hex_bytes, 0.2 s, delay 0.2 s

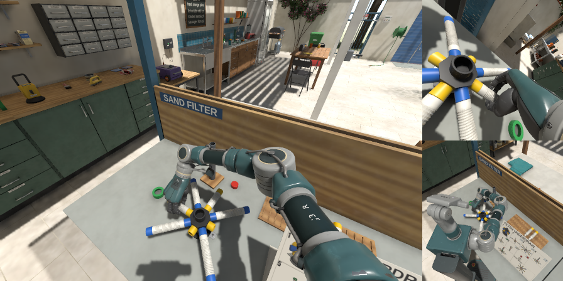R -123 615 366, -1 100 0, -50 -1 -86, 22, tips 14 29 124, 23 66 125, 6 65 125, -10 43 56, -22 41 51. Base. Camera 684, 0 61 79, 100 0 0

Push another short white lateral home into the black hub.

800800800800800800BC37F37F08017FD82E80080082E802800800800800800800800800800
